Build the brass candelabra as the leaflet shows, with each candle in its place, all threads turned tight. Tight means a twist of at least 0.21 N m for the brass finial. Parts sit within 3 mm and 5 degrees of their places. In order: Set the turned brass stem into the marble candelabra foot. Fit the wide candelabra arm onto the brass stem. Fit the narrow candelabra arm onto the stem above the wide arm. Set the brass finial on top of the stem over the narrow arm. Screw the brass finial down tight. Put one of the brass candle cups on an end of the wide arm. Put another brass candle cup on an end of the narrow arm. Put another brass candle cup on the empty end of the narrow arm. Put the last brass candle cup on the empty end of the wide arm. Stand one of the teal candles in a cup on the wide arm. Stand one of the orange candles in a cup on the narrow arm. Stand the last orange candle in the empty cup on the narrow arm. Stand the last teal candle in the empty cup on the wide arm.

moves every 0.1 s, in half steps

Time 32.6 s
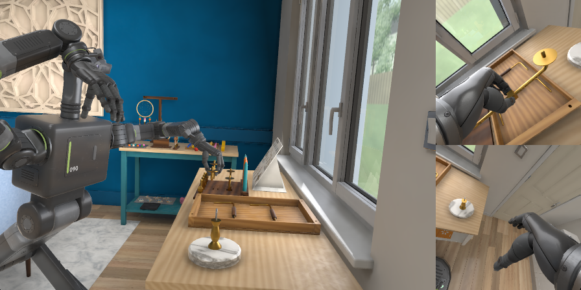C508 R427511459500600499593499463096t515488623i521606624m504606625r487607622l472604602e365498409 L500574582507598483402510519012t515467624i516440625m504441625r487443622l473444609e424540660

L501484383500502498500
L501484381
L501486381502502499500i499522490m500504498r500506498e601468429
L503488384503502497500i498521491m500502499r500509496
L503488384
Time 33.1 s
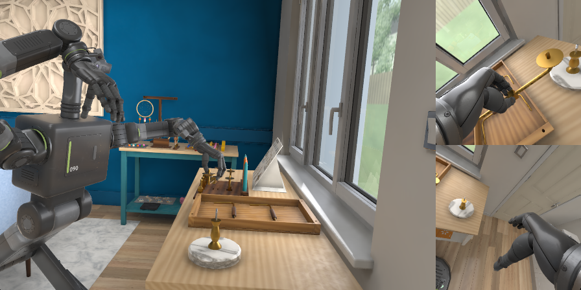C508 R427511458500600499593499463096t515488623i521606624m504606625r487607622l472604602e365498409 L501572555508598484403512521011t515467624i519440626m504443624r487441623l473444609e449533644

L503490384i501524489r501507497
L503490384500502498500i498521491m500501500e575480399
L503492384e566480396
L503494384501502496500i498522490e557480390
L503492384501502496500i495519492m501504498e548482386
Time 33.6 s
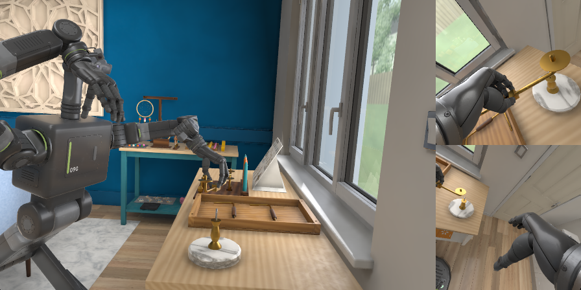C508 R427511458500600499593499463096t515488623i521606624m504606625r487607622l472604602e365499409 L503571523510598485403513522010t515467624i523440626m504444624r487439623l473444609e467528618

L502496385e539488386
L504496390500502498500t502469485i498522490e530494390
L504498398e521496396
L504498415e513496413
L502500431500500498500i503525489e507500426
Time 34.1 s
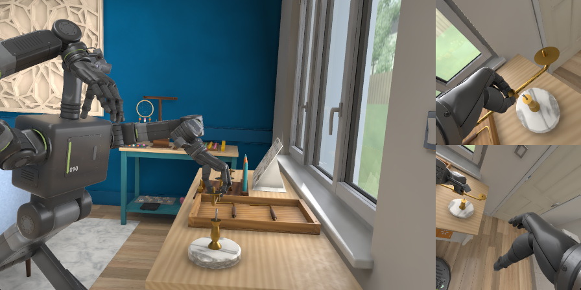C508 R427511458500600499593499463096t515488623i521606624m504606625r487607622l472604602e365498409 L505572498510598486404514523009t517466623i516439625m504445623r487443622l473444609e475526592

L502502449e503500443
L501502463t498470486i502526488m500502499
L499504479i500524489
L498506489i498523490m500499500
L499502496i498522490m500501499
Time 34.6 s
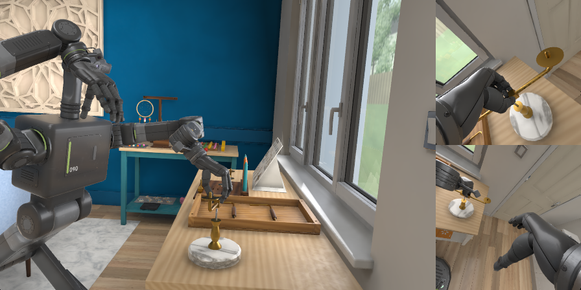C508 R427511458500600499593499463096t515488623i521606624m504606625r487607622l472604602e365498409 L505574490511598486404514523008t516466624i518439626m504447622r487441622l473444609e475527583

L500498500500500498500i501524489
hold
hold
Lt499469486i497520491
hold
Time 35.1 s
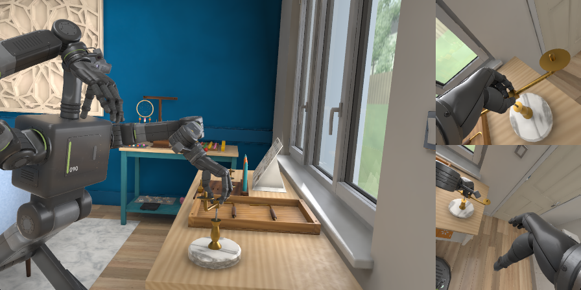C508 R427511458500600499593499463096t515488623i521606624m504606625r487607622l472604602e365498409 L505574490512598486404515523008t516467624i523440625m504447621r487439623l473444609e475527582

hold
L499494506
L496494507i499522490r502509496
hold
L497496503i496520492
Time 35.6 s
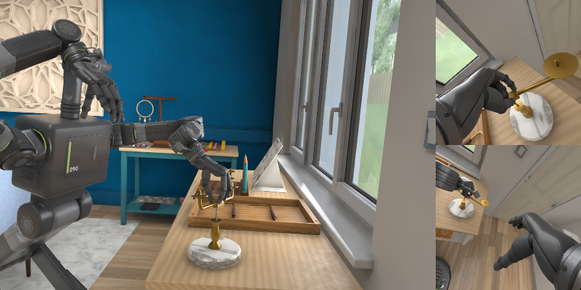C508 R427511458500600499593499463096t515488623i521606624m504606625r487607622l472604602e365498409 L505574490512598486404515523008t513469624i530445624m504448621r488437623l473444609e475527583

Lt501467485i490511496
Lt504466485
Lt505468486i496518492
Lt503470487i497523490r501509496
hold
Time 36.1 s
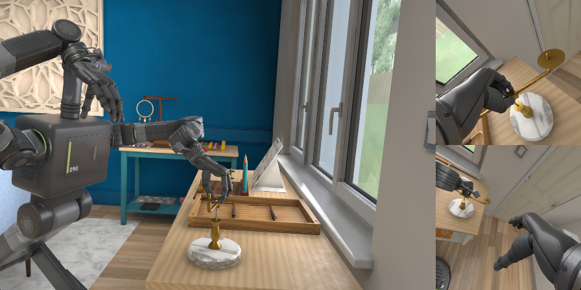C508 R427511458500600499593499463096t515488623i521606624m504606625r487607622l472604602e365498409 L505574491512598486404515523008t515466624i518439626m504446622r488440622l473444609e475527583

hold
Li504526488r500505498
hold
L498498500506498501500
L496500499510496502500t499470486i500525489m500501500
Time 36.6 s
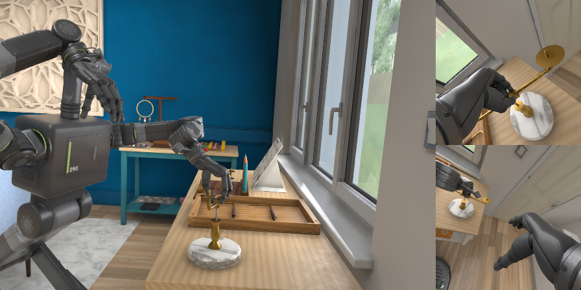C508 R427511458500600499593499463096t515488623i521606624m504606625r487607622l472604602e365498409 L505574490511599488404514523008t517466624i521440626m504447621r487441621l473444609e475527582

L495500497512496503500i499523490
L493502496512496503500
L494504499t503470487i493524490m500502500r500501500l500501499
L498508501t510473487i489518493m500505499
L499510504t514480491m501510497l500501500
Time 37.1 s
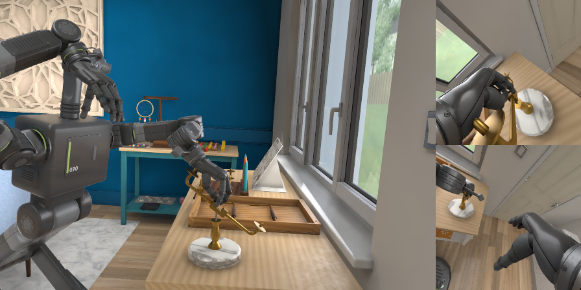C508 R427511458500600499593499463096t515488623i521606624m504606625r487607622l472604602e365498409 L504576490509599495403510521000t503449617i525447624m503442625r488445620l473445608e475526578

L499508504t515483492i494516493m501512496r500501500
L498506501t515482491i494518492m501512495
L500508502t516481491i496519492
L499512504t518478489i498520491m502511495r500501500l500501500
L499508504
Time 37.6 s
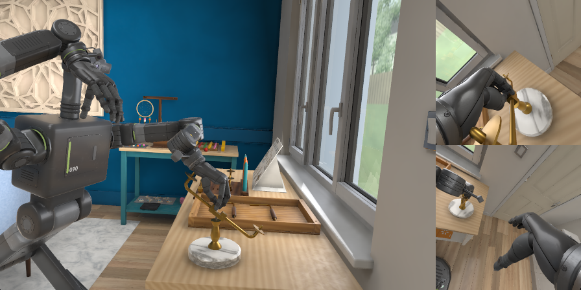C508 R427511458500600499593499463096t515488623i521606624m504606625r487607622l472604602e365498409 L504579489510599494403511522000t500451618i522451624m504444625r488446620l473446609e475528577

L499510506
L501510504
L501510504
L501510506
L499512506
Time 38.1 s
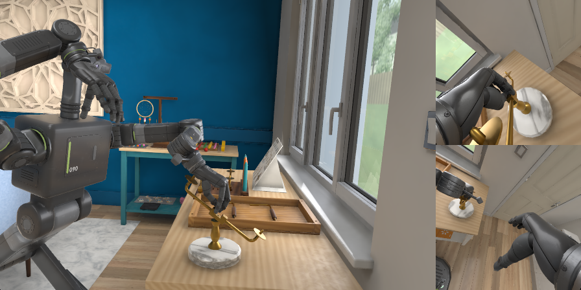C508 R427511458500600499593499463096t515488623i521606624m504606625r487607622l472604602e365498409 L504581489510599494403511521000t500448617i523451624m505444626r488446620l473446609e476530577

L499494504
hold
hold
hold
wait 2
L498494508
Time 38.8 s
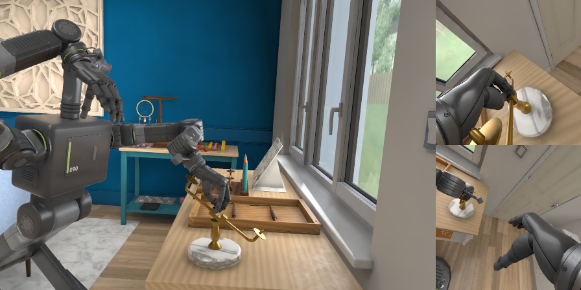C508 R427511458500600499593499463096t515488623i521606624m504606625r487607622l472604602e365498409 L504581489510599495403511521000t500448616i523451624m505444626r487446620l473446609e476530577

L498496510
hold
L500496508
hold
hold
hold
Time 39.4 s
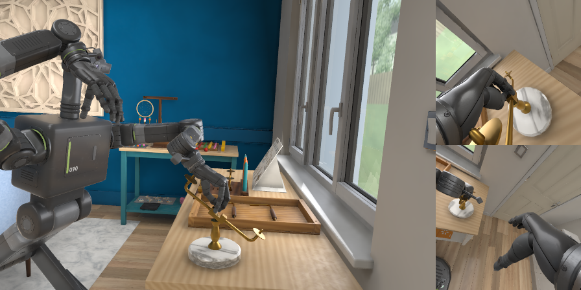C508 R427511458500600499593499463096t515488623i521606624m504606625r487607622l472604602e365498409 L504581490510599494403511522000t500448616i523451624m505444626r487446620l473446609e476530578

hold
Ri501500500r500492501l500499501
Ri502500500m501500500r500462496l502480507
Rm502500500r502437471l505448498
Ri502500500m502500500r502446450l507437471
Rr502473451l505458452
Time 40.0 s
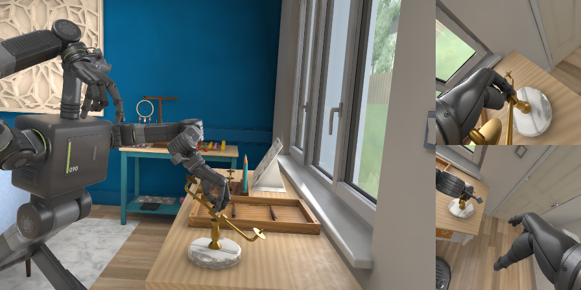C508 R427511458500600499593499463096t515488623i523605624m506606625r489541584l478543590e365498409 L504581490510599494403511522000t500448616i523451624m505444626r487446620l473446609e476530578

Rr501495472
Rl500500482
hold
Rr500500499l501500498
R505498505502500499500
R513498507505500497500
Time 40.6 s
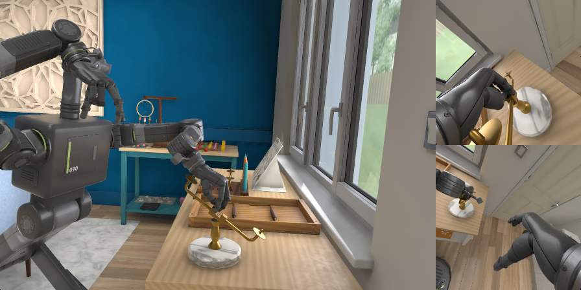C508 R427511458501600500593499463096t515488623i524605624m506606625r490540567l479539560e365498409 L504581490510599494403511522000t500448616i523451624m505444626r487446620l473446609e476530578

R525496508508500494500
R537496509511500490500e506504499
R549496512515500487500e506504499
R559496512518502484500e509506498
R569494512521502482500e515508497
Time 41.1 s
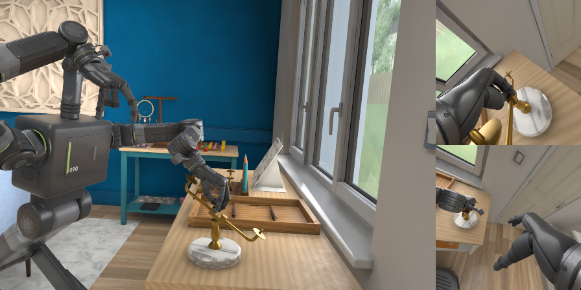C508 R438511460509599511593496462096t515488623i524605624m506606625r490540567l479539560e367499409 L504581490510599494403510522000t500448616i523451624m505444626r487446620l473446609e476530578

R578494510522502478500e517510498
R586492508524502475500e517514496
R594492504527502473500e519516496
R599492499527502472500e519516496
R604492496528502470500e521516497
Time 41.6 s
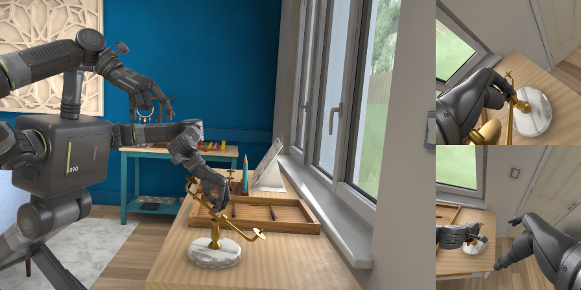C508 R458509462526592529591487460096t515488623i524605624m506606625r490540567l479539560e372502409 L504581490510599494403510521000t500448616i523452624m505444626r487446620l473446609e476530578

R605492492526502467500e521516497
R604494486527500465500e524522495
R601498481525500463500e522524495
R598502478523498462500e526526496
R590506476521496464500e525524498
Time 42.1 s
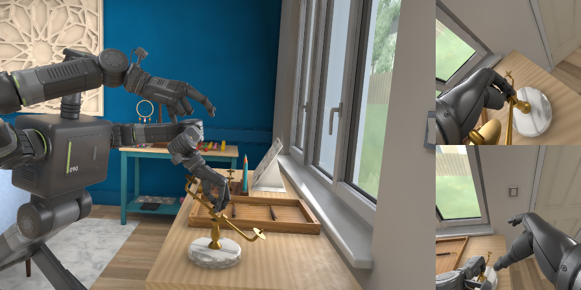C508 R488508458551570550584471455096t515488623i524605624m506606625r490540567l479539560e378507408 L504581490510599495403510521000t500448616i523452624m505444626r487446620l473446609e476530578

R582510474519494463500e527526498
R572516476517492463500e523528497
R561524477515488464500e525530498
R550530481510484465500e527534498
R537530482506482466500e525536498
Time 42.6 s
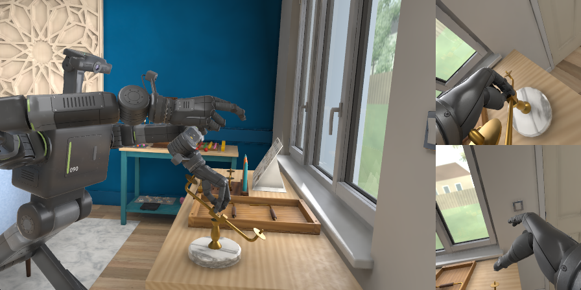C508 R506512453563546563577453457096t515488623i524605624m506606625r490540567l479539560e384513408 L504581490510599495403510521000t500448616i523452624m505444626r487446620l473446609e476530578

R525532483500480467500e525532500
R513536487495478468500e525530500
R502544492493474470500e524532502
R492550498492472473500e522528503
R482556500491470477500e518528502
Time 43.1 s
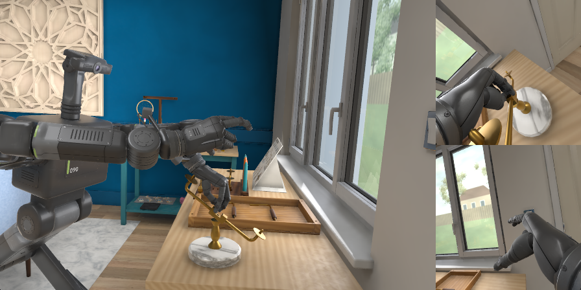C508 R509523450558532575570433474096t515488623i524605624m506606625r490540567l479539560e389521407 L504581490509599495403510521000t500448616i523452624m505444626r487446620l473446609e476530578

R472556504490468481500e520528503
R464568506489468485500e518528502
R461564507491466488500e518526504
R455562506490466489500e518526504
R453562505491468494500e518526504
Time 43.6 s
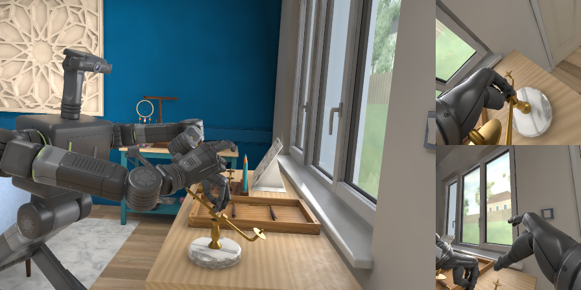C508 R501537450542532585565424496096t515488623i524605624m506606625r490540567l479539560e392527408 L504581490510599495403511521000t500448616i523452624m505444626r487446620l473446609e476530578

R452558505491470496500e511518505
R452552505493472496500
R454548503494474499500
R459542501496476499500
R465534500496480501500
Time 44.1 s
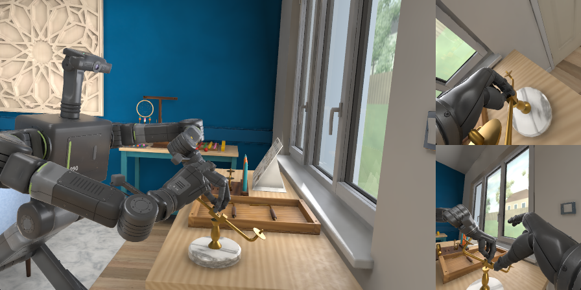C508 R488553451520536591560422518096t515488623i524605624m506606625r490540567l479539560e393532408 L504581490510599495403510521000t500448616i523452624m505444626r487446620l473446609e475530578

R471526501496484501500
R477518503498488501500
R483510502498492500500
R491504502
hold
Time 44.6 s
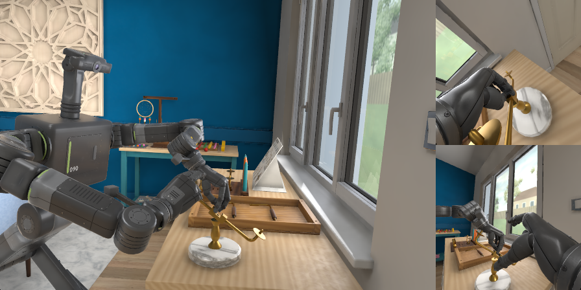C508 R483558450512538592558423525096t515488623i524605624m506606625r490540567l479539560e394534408 L504581490510599495403510521000t500448616i523452624m505444626r487446620l473446609e475530578

hold
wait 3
R501494504
R501492506
hold
hold
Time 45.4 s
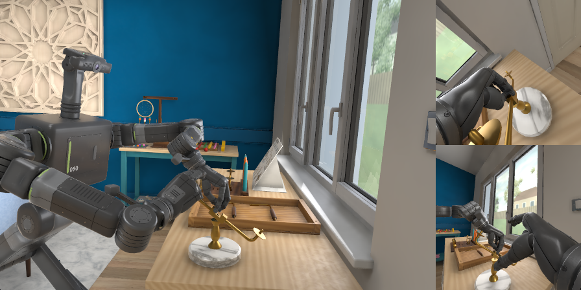C508 R483557451512538592558423525096t515488623i524605624m506606625r490540567l479539560e394534408 L504581490510599495403510521000t500448616i523452624m505444626r487446620l473446609e475530578

hold
R499502512t500504501i500493501m500496500
R501504521t500509501i500488501m500491500
R502508527t500511501i500486501m500488500
R501506529t500513500i500488500m500488500
R501508529t500512500i500489500m500488500
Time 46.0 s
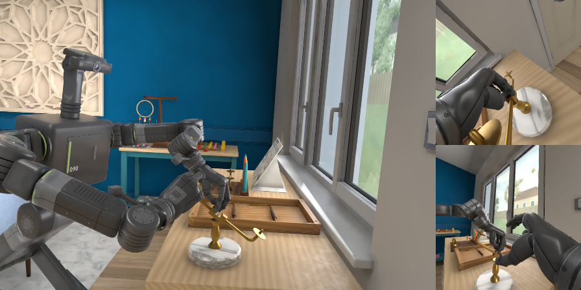C508 R484559455512538592558423525078t515500624i524590626m506594625r490540567l479539560e395534409 L504581490510599495403510521000t500448616i523452624m505444626r487446620l473446609e476530578

R499506529t500513500i500489500m500488500
R500508527502502500500t500514500i500489500m500488500
R500506527t500512500i500488500m500488500e507500504
R502508527t500510500i500488500m500488500
R502506527t500509500i500494500m500488500
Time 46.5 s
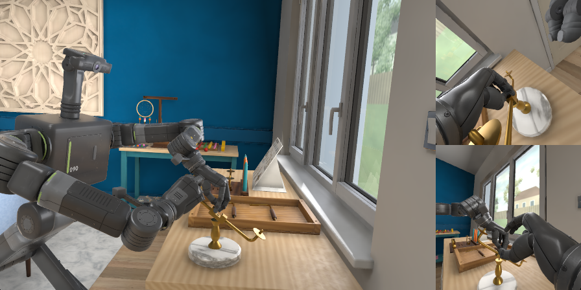C508 R484561461513537592559422523041t515518624i524572626m506575625r490540567l479539560e396534409 L504581490510599495403510521000t500448616i523452624m505444626r487446620l473446609e476530578

R501508529t500508500i500495500m500495500
R499506529t500503500m500496500
R502506527t500503500
R502506527t500504499i499497499m500496499r500500499l500500499
R502506527500502500500t500501500i500500499m500499500
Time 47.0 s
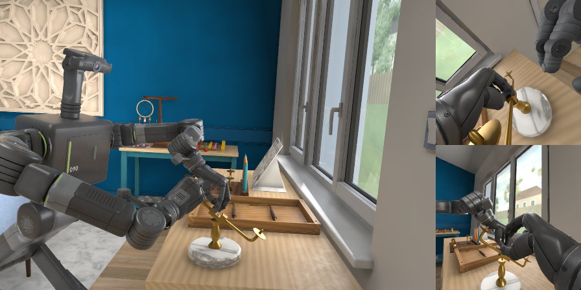C508 R485564467513537592559422523026t515526624i524567625m506568625r490540566l479539560e397536410 L504581490510599495403510521000t500448616i523452624m505444626r487446620l473446609e476530578

R500506527
R500508527i500501500
R502508527
R501508529
R502506527
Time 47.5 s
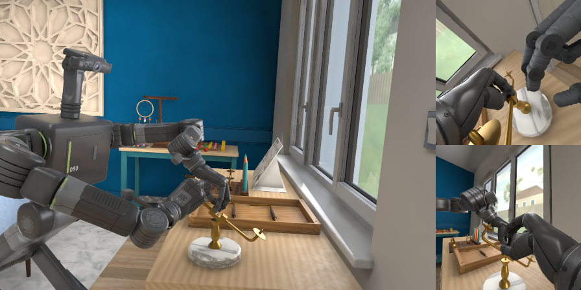C508 R486566473513537592559423523026t515526624i523567625m506567625r490540566l479539559e398537411 L504581490510599495403510521000t500448616i523452624m505444626r487446620l473446609e476530578

R500506527
R500506527500502500500
R500508527
R502508527
R502506527
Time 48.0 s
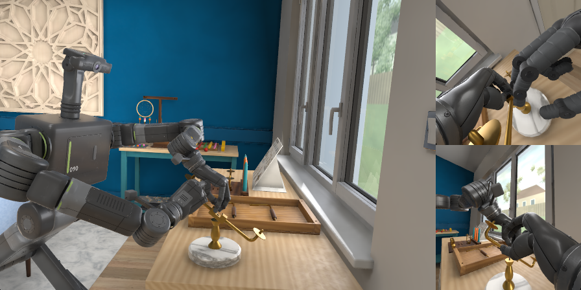C508 R486568479514537592559423522026t515526624i523567625m506567625r490540566l479539559e400539412 L504581490510599495403510521000t500448616i523452624m505444626r487446620l473446609e476530578

R500506525500500498500
R499504520
R500504516
R499500512
hold
